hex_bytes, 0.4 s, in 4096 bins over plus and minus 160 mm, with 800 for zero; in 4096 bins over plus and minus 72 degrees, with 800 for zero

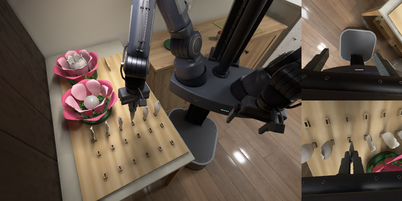R -69 541 355, -13 99 -7, -90 -15 -42, 5. L 346 480 251, 0 100 0, -92 0 38, 100. Base. Camera 684, 1 80 59, 100 -2 0

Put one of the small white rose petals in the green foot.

68C9895158427DBB24F1C7FC8007FF800800800174800800800
